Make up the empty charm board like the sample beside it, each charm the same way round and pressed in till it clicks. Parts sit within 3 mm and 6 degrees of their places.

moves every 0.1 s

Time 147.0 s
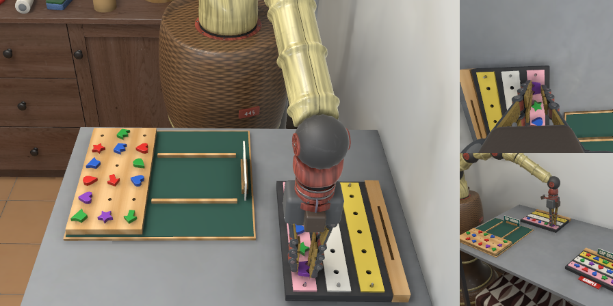C540 R536703419500600500400500500020e517593515

R499502502
R499505502
R499509503
R499513503
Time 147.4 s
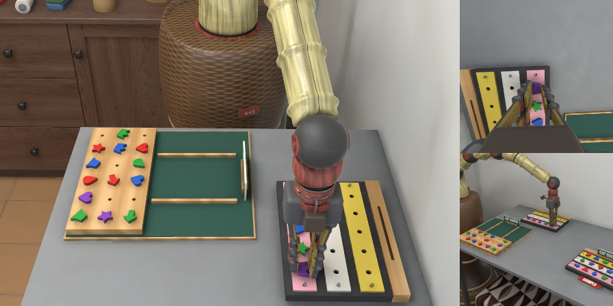C540 R536704419500600499400500500020e517593515

R499516504
R499518504
R499515504
R498510503
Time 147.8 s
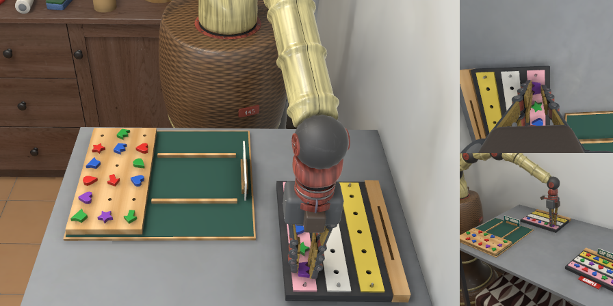C540 R536704419500600499400500500020e518594514

R498504502
R499500502
R499499502
hold
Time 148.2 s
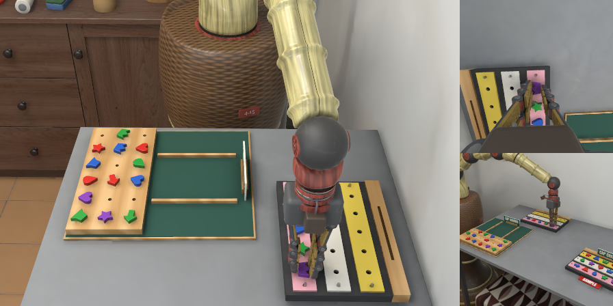C540 R536704419500600500400500500020e517593515

hold
R499497502
hold
hold
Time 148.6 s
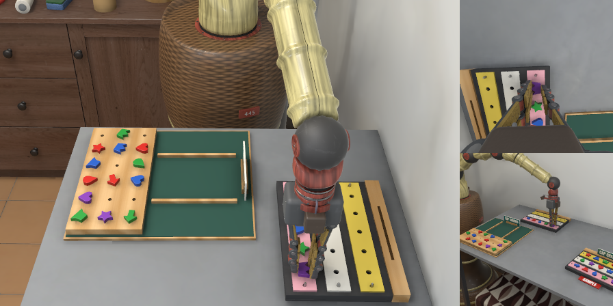C540 R536704419500600500400500500020e517593515

hold
R499498502500500500500
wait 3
R500498502500500500513
hold
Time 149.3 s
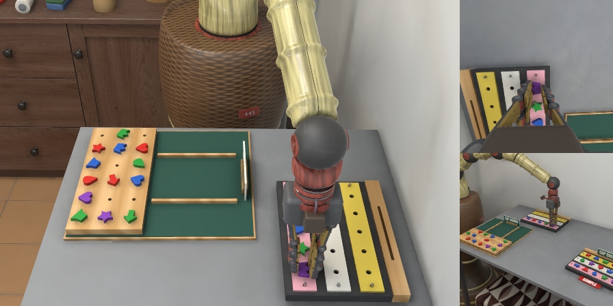C540 R536704419501600500400501500020e517592515

hold
hold
hold
hold
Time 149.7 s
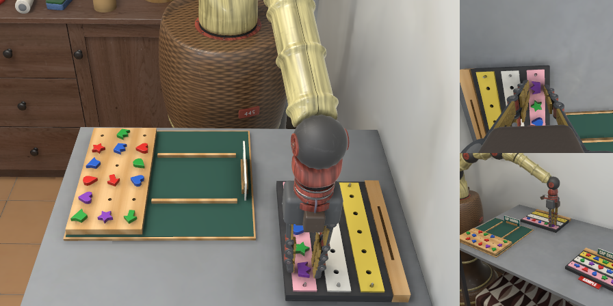C540 R536704420501600500400501500033e517592515

R500497501
R499494501
R499489501500500501500
R498484502500501501500
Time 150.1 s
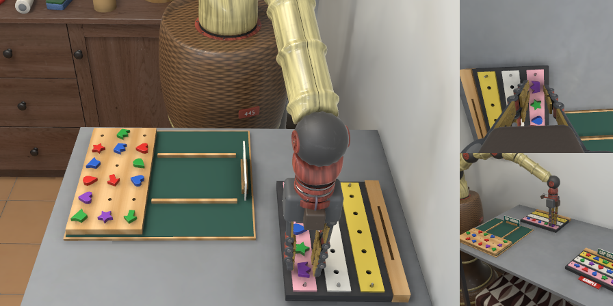C540 R535701419500600500400500500033e517592515

R494481506500503500500
R480483518500506500500
R467487530500509500500
R460492537500510500500
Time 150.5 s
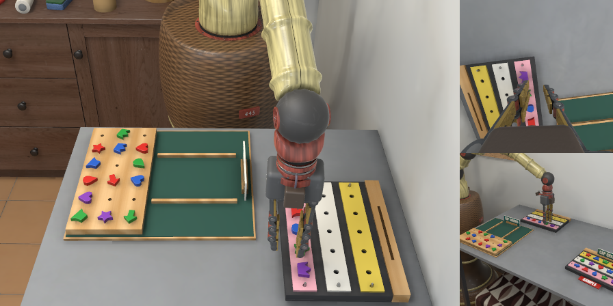C540 R528696426500600500400500508033e513582521

R459496538500510500500
R460499537501509500500
R460499536501509500500
R460498536501510500500
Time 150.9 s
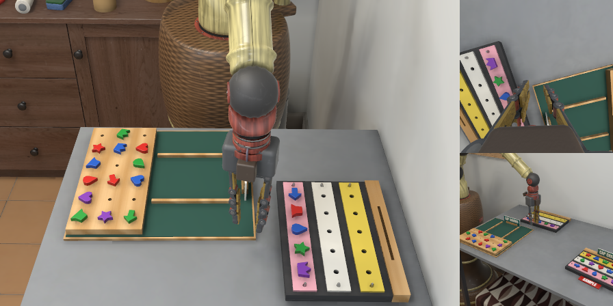C540 R509696443500600499403501524033e505570530

R460498538501510501500
R460498538501509501500
R460498538500509500500
R459498537500510500500
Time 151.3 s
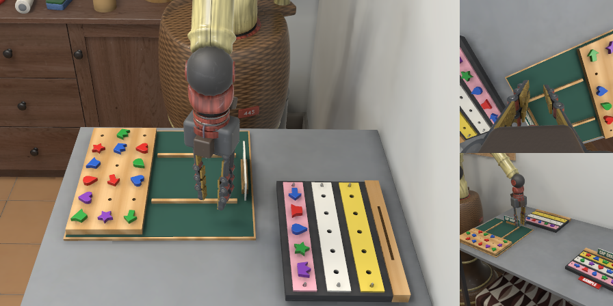C540 R494696456501600499406501535033e496562539

R459498537501510501500
R460498538501510501500
R461498537501509501500
R460498538501509501500
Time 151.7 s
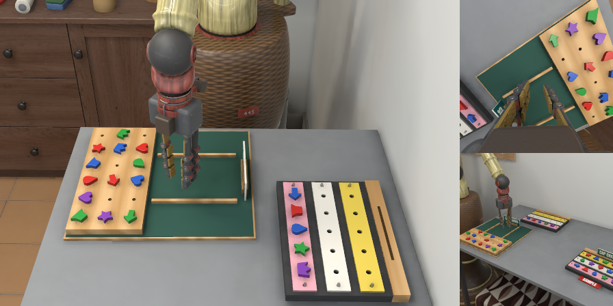C540 R474696473500600500413500550033e489556548

R460498537500510501500
R460498537500510500500
R462498536501510500500
R466500533501509501500
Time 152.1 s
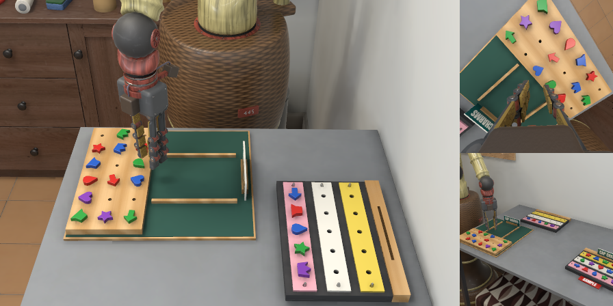C540 R458696488501600500421501562033e481553557

R472503526501508501500
R483509516500505501500
R493512508
R499509503
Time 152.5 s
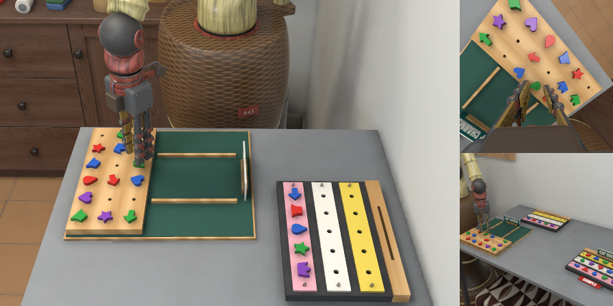C540 R451700494500600500425501566033e477553559

hold
hold
R501497502500501500500
hold
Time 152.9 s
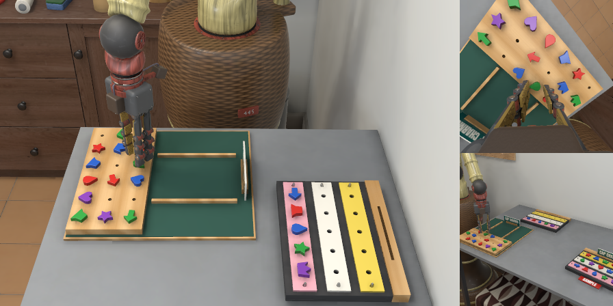C540 R451700494500600500426500567033e477553558

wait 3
R501499501
hold
R501499501
hold
R501498501
hold
R501501502
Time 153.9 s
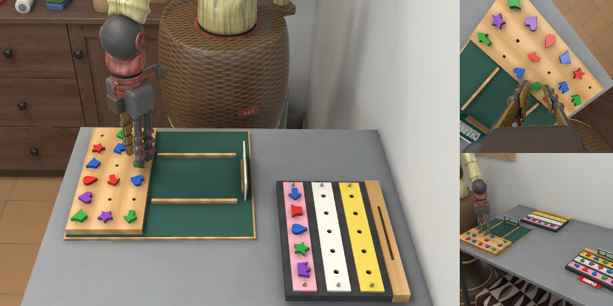C540 R451700493500600500426500567033e477554558

R501507502500499500500
R501510502
R500509501
R500505501
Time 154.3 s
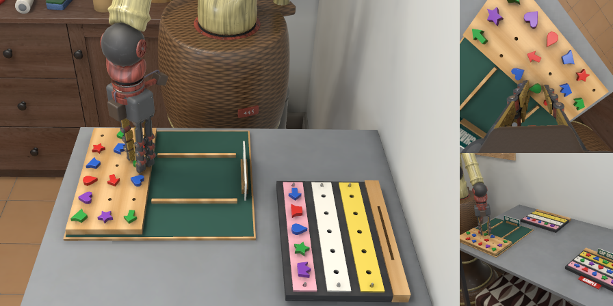C540 R451705493500600500425500566033e476556556

hold
hold
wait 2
R501498501500500500481
hold
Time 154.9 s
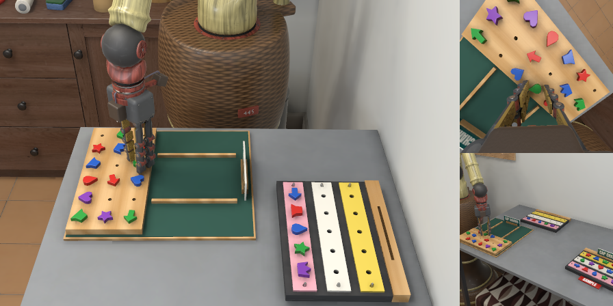C540 R452705494500600500425500566033e476556556

hold
hold
hold
hold
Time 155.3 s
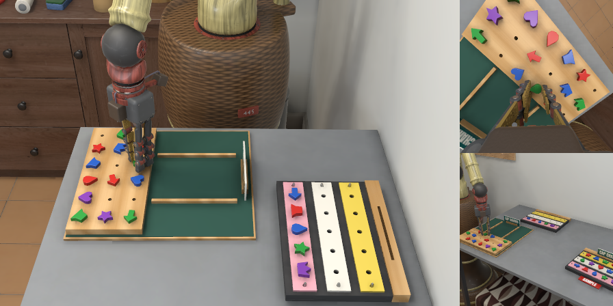C540 R452705494500600500425500566025e476556556

hold
hold
hold
hold
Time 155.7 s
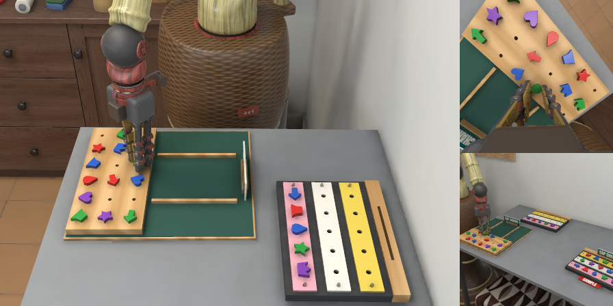C540 R452705494500600500425500566024e476556556

hold
R500496501
R501492501
R501482501500499500500
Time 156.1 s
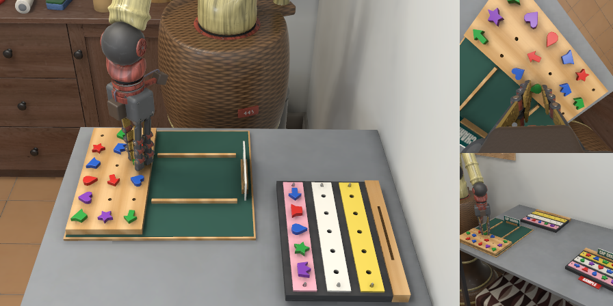C540 R452703494500600500425500566023e476555556

R505472500500497500500
R518464496500494500500
R534464493500491500500
R548476489500490500500
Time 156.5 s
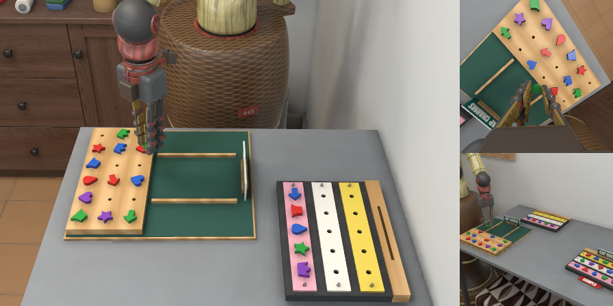C540 R461690491499600499419500559023e482549562

R555490487500489500500
R557499486501489499500
R557500486500489499500
R557499487500490499500
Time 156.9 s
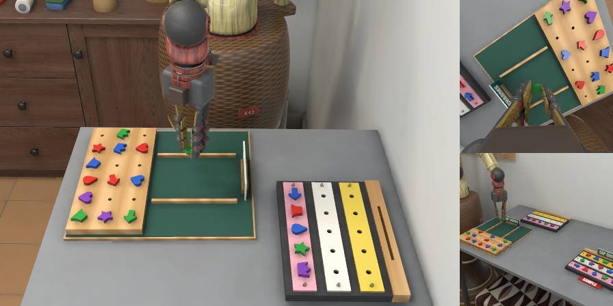C540 R485689485499600500411499545023e492548561

R558499488499490499500
R559499487499489499500
R558500487500489499500
R558499486500489499500
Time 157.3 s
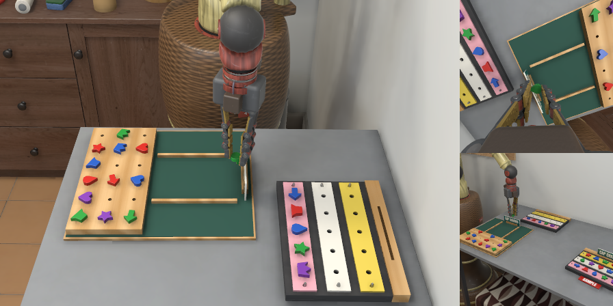C540 R506689480499600500406499533023e502550557

R558499486500489499500
R558499486500489499500
R557500486500490499500
R557501486499490499500
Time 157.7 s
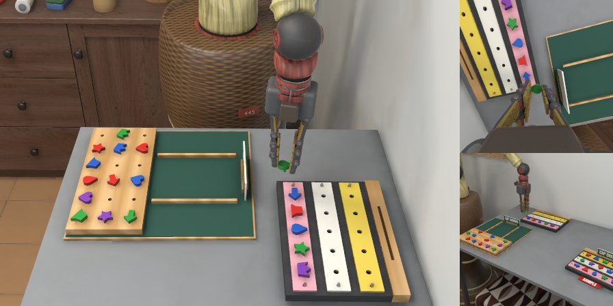C540 R530689474499600500402499518023e513553552

R555504487499489499500
R545513490500489499500
R532523493500490499500
R516526496500494498500
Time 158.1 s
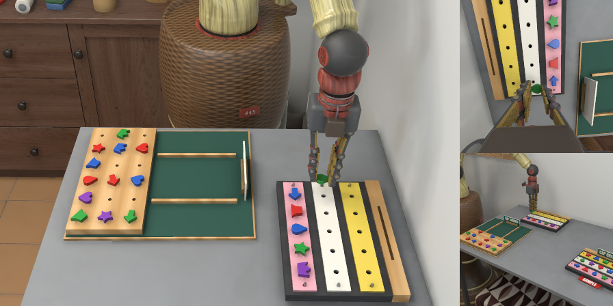C540 R550696469499600500400499502023e523559546

R505521499499497498500
R498511500499499499500
hold
hold
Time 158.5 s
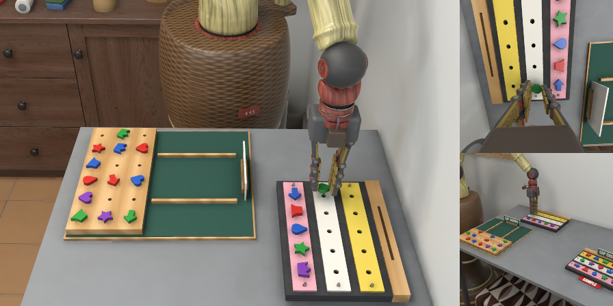C540 R551700469500600500400500501023e524562544

hold
hold
hold
hold
R497498500
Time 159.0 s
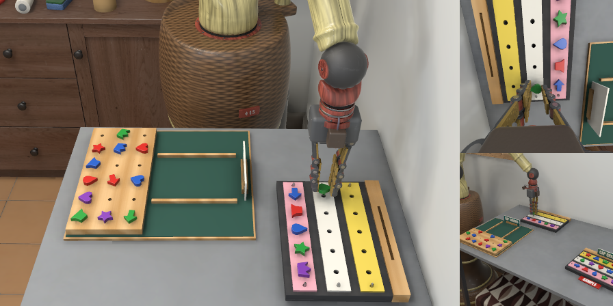C540 R551700469500600500400500501023e524562544

hold
hold
hold
R500500501
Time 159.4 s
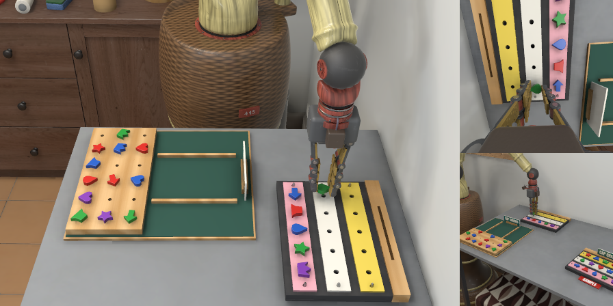C540 R550700469500600500400500501023e524562544

R500502501500501500500
R499504501
R499504501
R499504501
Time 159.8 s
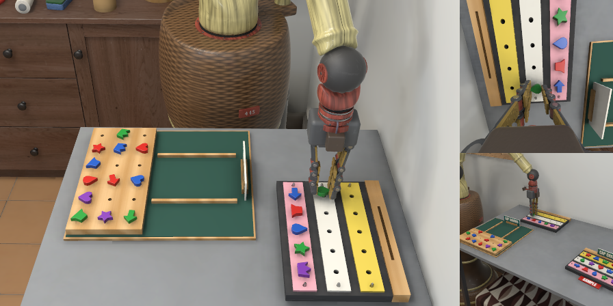C540 R550702469500600500400500502023e524563543

R499504501
hold
hold
hold
R498502501
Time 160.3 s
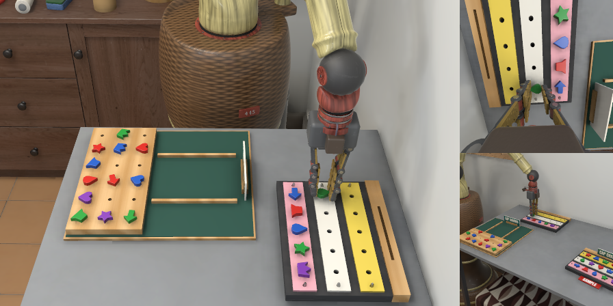C540 R550704469500600500400500502023e524564542

R498506501
R498509502
R498513502
R498516503
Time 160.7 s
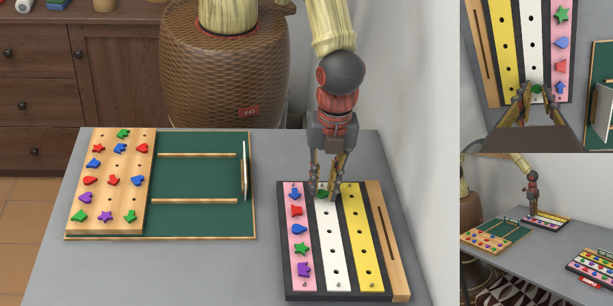C540 R550704469500600499400500502023e524565542

R498518503
R498514502
R498510502
R498504501
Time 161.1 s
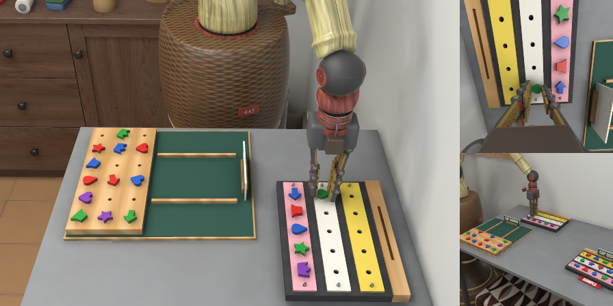C540 R551704469500600500400500502023e525566541

R498500501
R498499501
hold
hold
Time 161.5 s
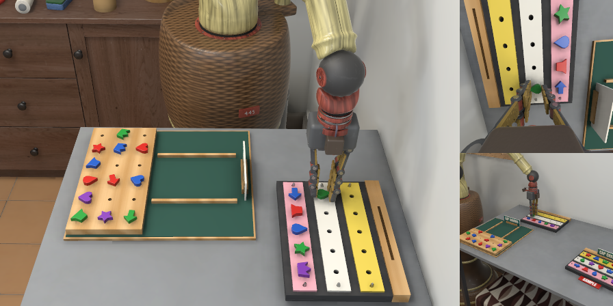C540 R551704469500600500400500502023e524565542

R498498502500500500500
hold
hold
hold
R499498501500500500500
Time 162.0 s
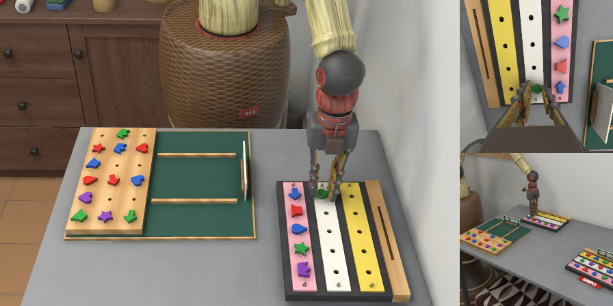C540 R550704469500600500400500502023e524564542

hold
hold
hold
R499498501500500500513
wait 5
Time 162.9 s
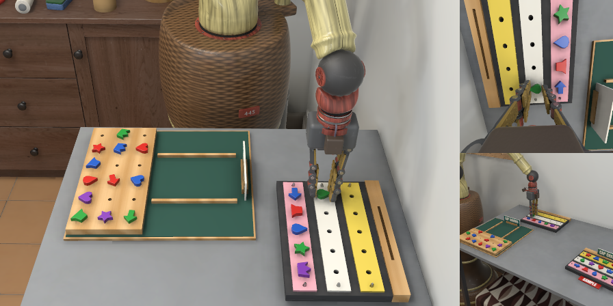C540 R550704469500600500400500502030e524564542

R499498501
hold
hold
R499494500
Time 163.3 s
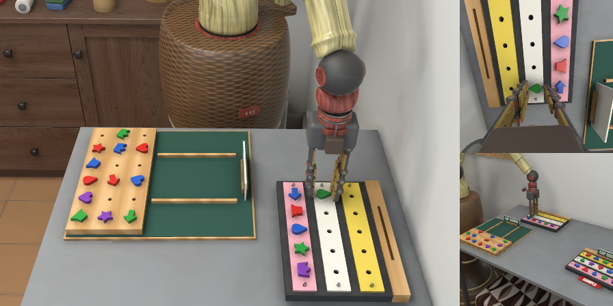C540 R550704469500600500400500502036e524564542

R498489500
R498483500
R493478500500499500500
R478474497500497500500
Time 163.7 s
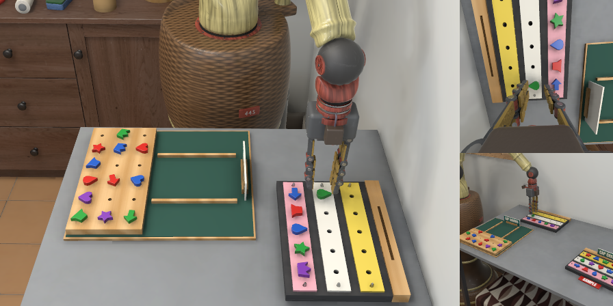C540 R549697469500600500400500500036e523561545

R461475495500496500500
R449484493500496500500
R444494493501496500500
R443499493501495501500
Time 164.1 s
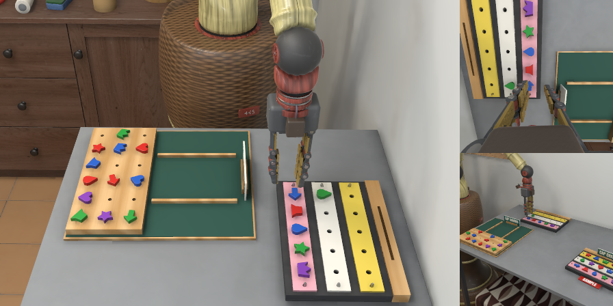C540 R531692466501600500400501495036e513557546

R443500492500495501500
R444499493500495501500
R444498493500496500500
R444498493499496500500
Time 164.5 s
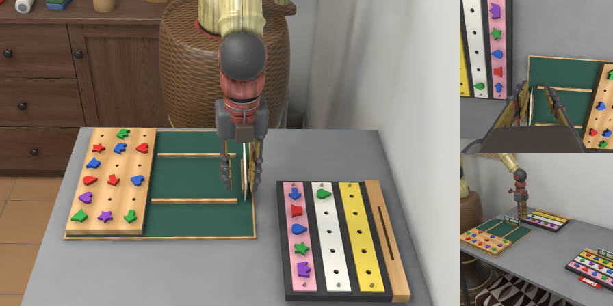C540 R504692462501600500401501488036e503558544

R444499493499496501500
R444499494500495501500
R444498493500495501500
R444498493500496501500
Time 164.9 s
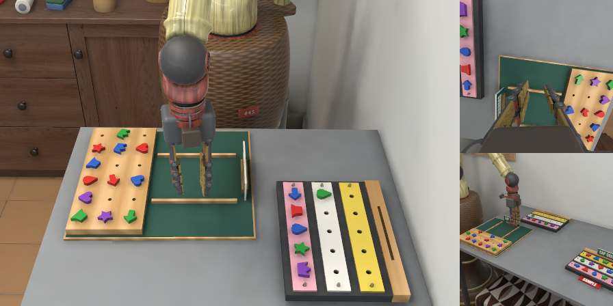C540 R483692459501600500402501481036e491560542

R445498493499496501500
R445499494499496501500
R445498494500495501500
R446498494500495501500
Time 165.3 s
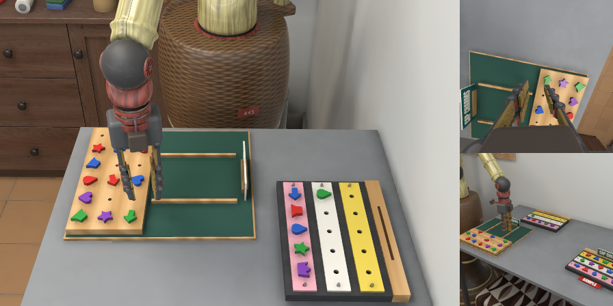C540 R457692455501600500403501474036e480564539

R448500493500496501500
R456508495500496501500
R466514496499496501500
R482517499
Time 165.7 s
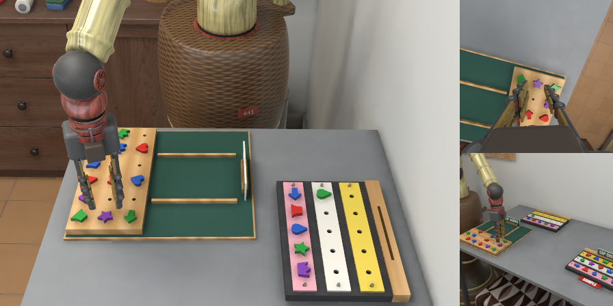C540 R439696452501600500405501469036e471570536

R494516501
R500509501
hold
hold
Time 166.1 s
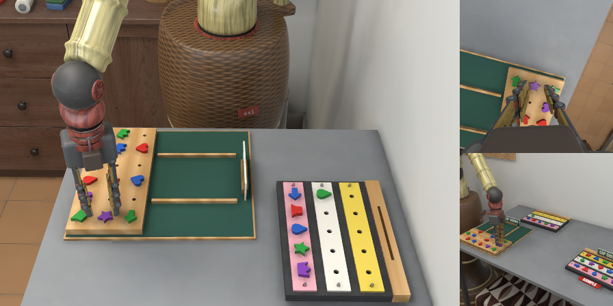C540 R439700452500600500405500469036e469573534

hold
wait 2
R502498502
R503497502
hold
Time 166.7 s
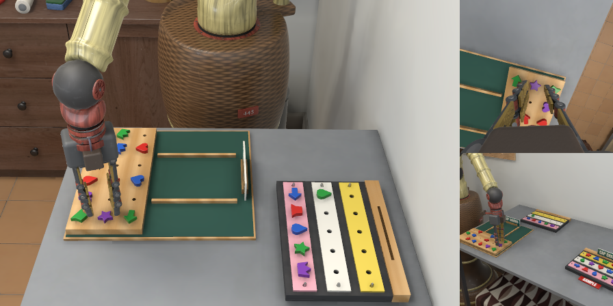C540 R439700453500600500405500469036e469572534

hold
hold
R501504501
R502509501500499500500
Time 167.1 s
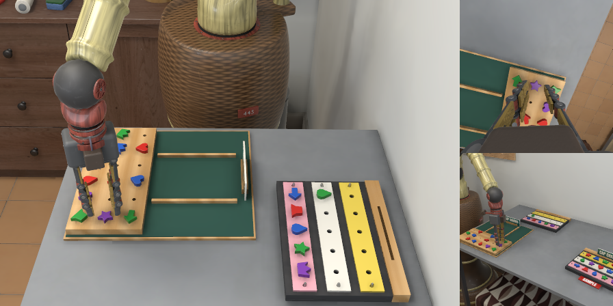C540 R439700452500600500405500469036e469573534

R502511501
R501507500
R500502501
hold
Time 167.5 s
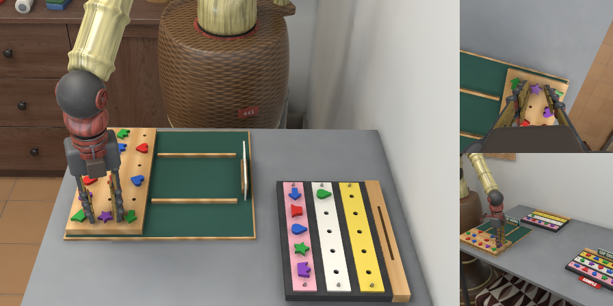C540 R440705452500600500405500468036e469575533

hold
hold
R501499502500500500483
hold
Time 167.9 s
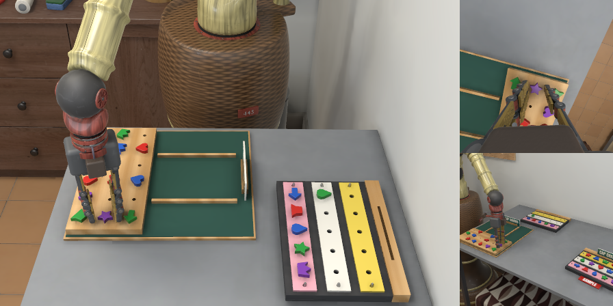C540 R440705452500600500405500468036e469575533

hold
hold
hold
hold
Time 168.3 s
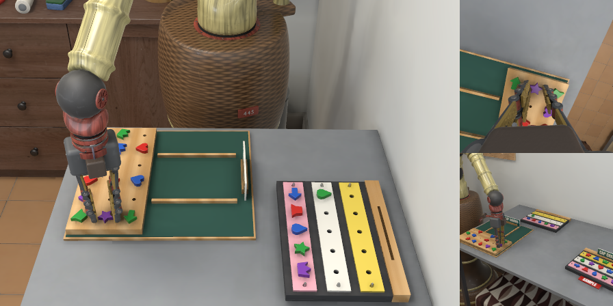C540 R440705452500600500405500468029e469575533

hold
hold
hold
hold
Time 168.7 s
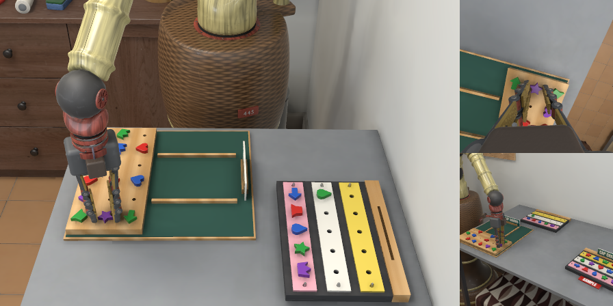C540 R440705452500600500405500468028e469575533

hold
R501496501
R501492501
R501483501
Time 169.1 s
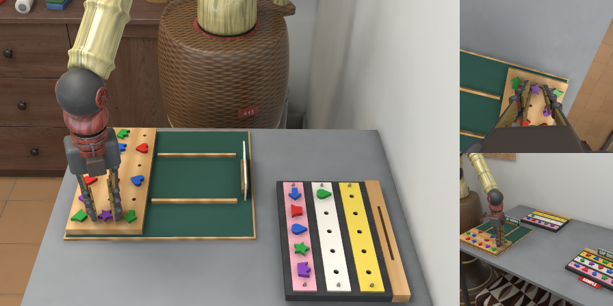C540 R440703452500600500405500468028e469574533

R504475501
R519471501500498500500
R536474503500496500500
R549483503500496500500
